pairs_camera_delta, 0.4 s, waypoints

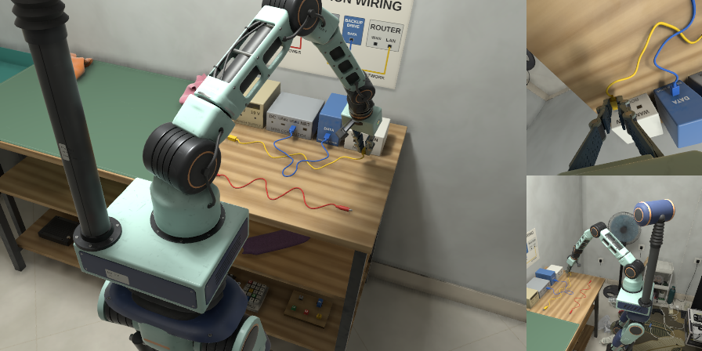R 305 -84 1475, 23 49 84, -84 -34 43, 14. Base. Camera 917, 2 -78 -62

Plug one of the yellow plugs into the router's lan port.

position x=+8 y=+3 z=+18 rotation rx=+0.1 ry=-8.5 rz=-6.8 grip=-14 | base forward=+0 left=+0 turn_left=+0.0
